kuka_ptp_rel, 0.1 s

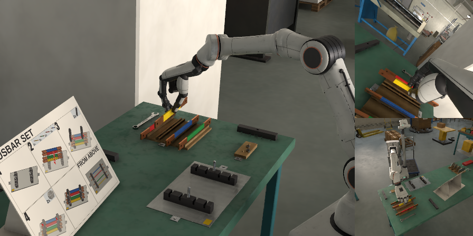R joints 1 30 77 11 42 -44, 811 52 959, 7 1 -100, 95 32 7, 0, tips 21 56 176, 34 76 179, 9 77 178, -14 60 80, -31 59 73. Torso joints 413. Base. Camera -545 1387 1772, 64 -65 -41, -70 -72 4

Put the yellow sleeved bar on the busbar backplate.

PTP_REL {A1 0.02, A2 -0.08, A3 -0.28, A4 -0.26, A5 0.41, A6 0.06}
